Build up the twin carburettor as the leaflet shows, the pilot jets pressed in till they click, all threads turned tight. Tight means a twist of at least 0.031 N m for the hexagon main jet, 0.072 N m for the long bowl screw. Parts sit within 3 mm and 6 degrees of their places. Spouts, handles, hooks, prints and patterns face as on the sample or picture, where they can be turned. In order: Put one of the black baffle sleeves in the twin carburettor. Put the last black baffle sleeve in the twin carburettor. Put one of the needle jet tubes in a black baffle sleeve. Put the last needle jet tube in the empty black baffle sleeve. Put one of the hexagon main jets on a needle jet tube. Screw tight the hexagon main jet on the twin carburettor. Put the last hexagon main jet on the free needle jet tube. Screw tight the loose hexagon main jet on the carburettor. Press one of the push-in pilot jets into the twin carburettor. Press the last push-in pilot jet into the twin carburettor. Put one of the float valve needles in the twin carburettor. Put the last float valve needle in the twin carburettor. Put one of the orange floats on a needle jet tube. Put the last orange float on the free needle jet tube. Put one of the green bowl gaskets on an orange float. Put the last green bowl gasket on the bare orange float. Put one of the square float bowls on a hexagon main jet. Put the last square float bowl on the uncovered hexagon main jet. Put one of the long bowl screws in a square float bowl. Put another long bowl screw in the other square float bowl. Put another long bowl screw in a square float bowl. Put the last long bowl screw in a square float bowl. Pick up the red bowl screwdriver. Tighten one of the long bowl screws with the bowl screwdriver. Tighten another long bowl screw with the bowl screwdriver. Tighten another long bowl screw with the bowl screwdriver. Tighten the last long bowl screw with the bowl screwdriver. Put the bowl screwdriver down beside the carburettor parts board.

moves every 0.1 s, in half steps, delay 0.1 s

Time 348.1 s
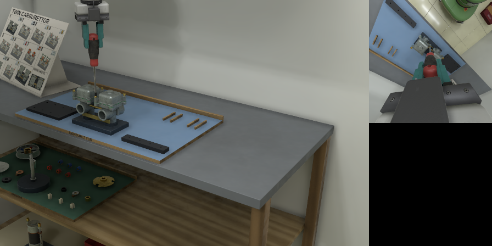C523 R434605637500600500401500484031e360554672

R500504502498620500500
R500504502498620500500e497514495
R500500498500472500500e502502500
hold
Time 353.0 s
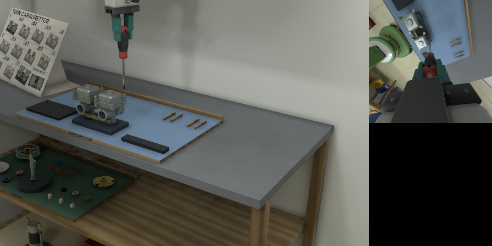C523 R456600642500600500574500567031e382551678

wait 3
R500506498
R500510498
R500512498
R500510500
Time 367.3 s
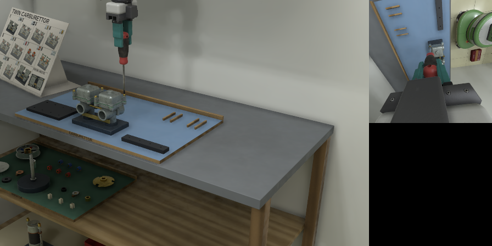C523 R456604641500600500431500428031e382551678

R500504500500620500500
R500502502500620500500e500490500
R498504502500620500500
R498504502500620500500
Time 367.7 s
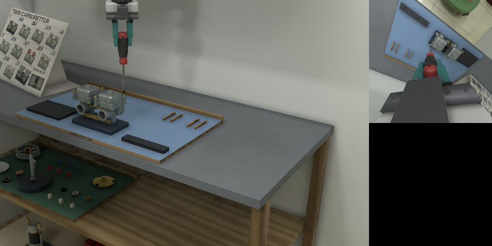C523 R456604642500600499401500516031e382549678

R500504500502620500500e500492502
R500502502502620500500
R500502502500620500500
R500502502500612500500e496494501
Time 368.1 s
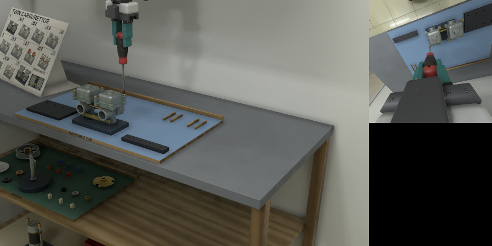C523 R456604642500600500439500579031e381548678

R500496500500572500500
R500492500500520500500
R500492500500458500500
R500496498500410500500
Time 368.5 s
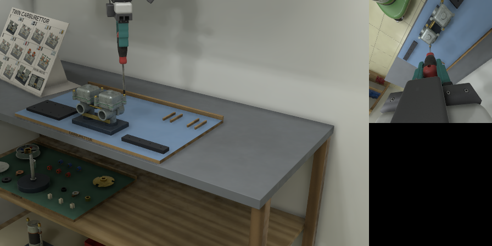C523 R456604642500600500471500596031e381547678

R498498498500388500500e502502498
R498498498500384500500
R500500498500384500500e504498499
R500500498500382500500
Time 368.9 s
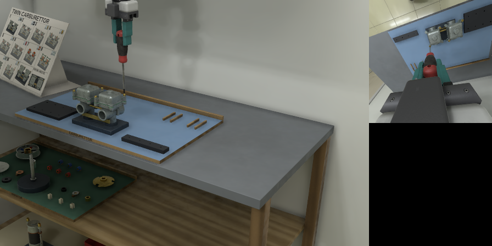C523 R456603642500600500411501546031e381547678

R500498498500382500500
R500498498500382500500e502504500
R502500498500382502500
R502498498500382502500e506500501
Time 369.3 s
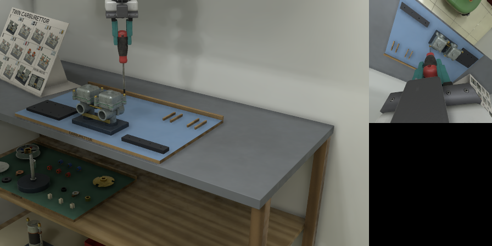C523 R456603641500600500412500453031e382548678

R502498500500382500500
R500500500500382500500e500498500
R500500500500382500500
R500498500500384500500
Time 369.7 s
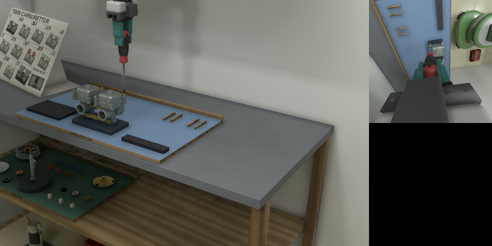C523 R456603642500600500468500405031e382549678

R502498500500384500500
R502500500500382500500e504504499
R502500500500382500500
R500498502500382500500
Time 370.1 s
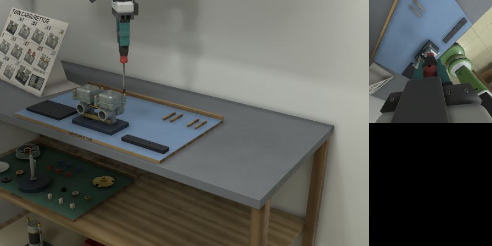C523 R456603642500600500550500413031e383550678

R500498502500382500500e498508500
R500498502500382500500
R500500500500382500500e500502500
R498502500500390500500
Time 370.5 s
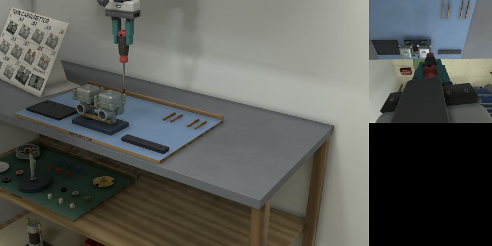C523 R456603642500600500600500492031e382552678

R498504500500430500500
R500508500
R500508500500496500500
hold
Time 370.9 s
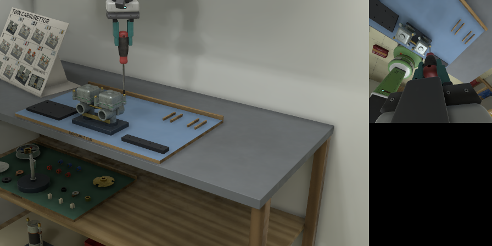C523 R456604642500600500597500523031e382553678

hold
R500504500500548500500
R500504498500596500500e502492500
R500504498500616500500
